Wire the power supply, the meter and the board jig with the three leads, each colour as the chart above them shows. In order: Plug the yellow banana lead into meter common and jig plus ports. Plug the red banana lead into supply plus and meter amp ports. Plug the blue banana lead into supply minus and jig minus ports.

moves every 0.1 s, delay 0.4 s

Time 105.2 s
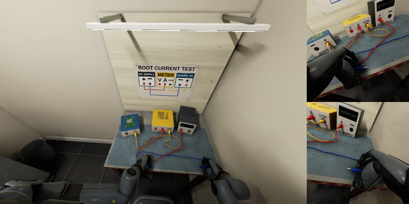C543 R578686292470595510536502593003t518532607i525560609m506544575r487540567e570610182 L491685296531595499499499400003t517468608i525440609m506456575r487460566e395605253

Rt501507497i500493496m500500497r500500497 Lt501495497i500507496m500500498r500500498
Rt501511495i499491494 Lt501490495i499511494m500500497r500500497
Ri499492495m500500497r500500497 Lt502488495i499512494
Rt501507498i499493497m500500497r500500497 Li499511494m500500497r500500497
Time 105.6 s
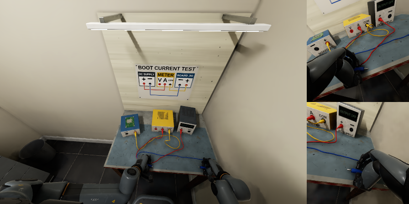C543 R578686292470595510536502593002t518532607i525557609m506544574r487540567e570610182 L491685296531595499499499400001t517467608i525443610m506456575r487460566e395605253

R500498500t502504499i500496499m500500497r500500497 L500499499m500500497r500500497
R500495500m500500497r500500497 L500496499m500500497
R500490500m500500497r500500497 L500491500t502490495i499510494m500500497r500500497e497496504
R500486500m500500497 L500486500t502493497i500507497m500500497e495494505
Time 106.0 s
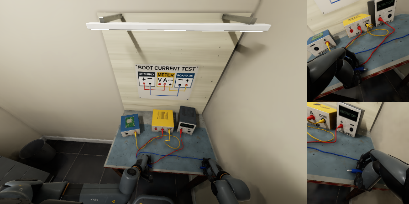C543 R578686292470595510536502593000t517534606i525556608m506544571r487540563e570610182 L491685296531595499499499400000t517466607i525445609m506456572r487460563e395605253

R500480500m500500497r500501497 L500480500t502495497i500506497m500500497r500499497
R500478500 L500478500t502495498m500500497
R500486500 L500486501m500500497r500499498
Rm500501498r500501499 Lm500499498r500499499
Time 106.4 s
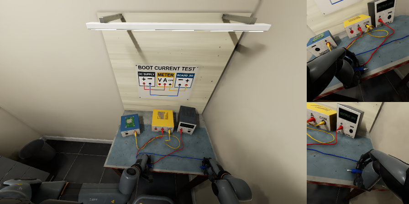C543 R578682292470595510536501593000t517534607i525556609m506544567r487540559e570609181 L491682295531595498499499400000t516466608i525445609m506456568r487460560e394604254

hold
L500500500
R499499501500501501500 L499498500499498499500
R496494508498507503500 L491493505497491498500
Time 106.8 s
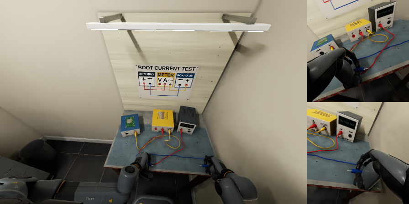C543 R578676292470595510536501593000t517534607i525556609m506544564r487542557e571607179 L491676296531595499499499400000t517466608i525445609m506455564r487459557e392602255

R494489515496514505500 L483488511495483496500
R492489518495519506500t501505498i500495497r500501500e476516517 L479487514493478495500e493494493
R491490518495521507500e485514518 L479489513492475495500t501493497r500499499e496497494
R492493517494522507500t501506498i499494497e492512518 L481492512492473495500e499501492
